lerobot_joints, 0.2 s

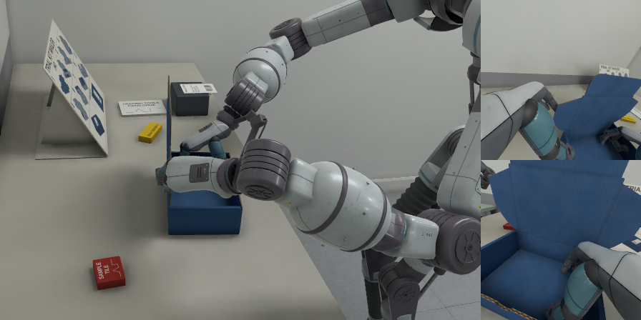R joints 71 32 -78 101 26 -55 83, 700 60 21, -1 38 -92, 100 2 0, 52, tips 25 7 153, 24 104 154, 9 54 92. L joints 40 29 4 95 67 -76 18, 748 300 181, -2 -71 -70, -100 2 1, 51, tips 21 -9 153, 22 -106 154, 9 -54 93. Torso joints 509. Base. Camera 819 1204 772, -16 -85 -50, -99 13 10
{"right_j1.pos": 70.8, "right_j2.pos": 32.3, "right_j3.pos": -78.4, "right_j4.pos": 101.0, "right_j5.pos": 26.4, "right_j6.pos": -55.0, "right_j7.pos": 83.3, "right_grip.pos": 44, "right_thumb_x.pos": 25.1, "right_thumb_y.pos": 6.6, "right_thumb_z.pos": 152.7, "right_index_x.pos": 23.8, "right_index_y.pos": 103.6, "right_index_z.pos": 154.2, "right_middle_x.pos": 8.9, "right_middle_y.pos": 54.2, "right_middle_z.pos": 91.8, "left_j1.pos": 40.4, "left_j2.pos": 29.1, "left_j3.pos": 4.3, "left_j4.pos": 94.5, "left_j5.pos": 66.5, "left_j6.pos": -76.0, "left_j7.pos": 18.2, "left_grip.pos": 43, "left_thumb_x.pos": 21.3, "left_thumb_y.pos": -9.0, "left_thumb_z.pos": 153.0, "left_index_x.pos": 21.7, "left_index_y.pos": -106.3, "left_index_z.pos": 154.1, "left_middle_x.pos": 8.5, "left_middle_y.pos": -54.2, "left_middle_z.pos": 93.0, "t1.pos": 509.4, "forward.pos": 0.0, "left.pos": 0.0, "turn_left.pos": 0.0}

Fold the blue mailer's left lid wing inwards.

{"right_j1.pos": 70.3, "right_j2.pos": 31.5, "right_j3.pos": -79.1, "right_j4.pos": 98.8, "right_j5.pos": 26.9, "right_j6.pos": -54.7, "right_j7.pos": 82.9, "right_grip.pos": 41, "right_thumb_x.pos": 21.3, "right_thumb_y.pos": 10.8, "right_thumb_z.pos": 153.4, "right_index_x.pos": 21.4, "right_index_y.pos": 105.3, "right_index_z.pos": 154.9, "right_middle_x.pos": 8.9, "right_middle_y.pos": 54.2, "right_middle_z.pos": 91.1, "left_j1.pos": 35.8, "left_j2.pos": 29.4, "left_j3.pos": 5.8, "left_j4.pos": 100.4, "left_j5.pos": 66.2, "left_j6.pos": -75.5, "left_j7.pos": 20.5, "left_grip.pos": 42, "left_thumb_x.pos": 21.0, "left_thumb_y.pos": -9.8, "left_thumb_z.pos": 153.0, "left_index_x.pos": 21.8, "left_index_y.pos": -106.4, "left_index_z.pos": 154.1, "left_middle_x.pos": 8.7, "left_middle_y.pos": -54.6, "left_middle_z.pos": 93.6, "t1.pos": 507.7, "forward.pos": -0.1, "left.pos": 0.0, "turn_left.pos": 0.0}
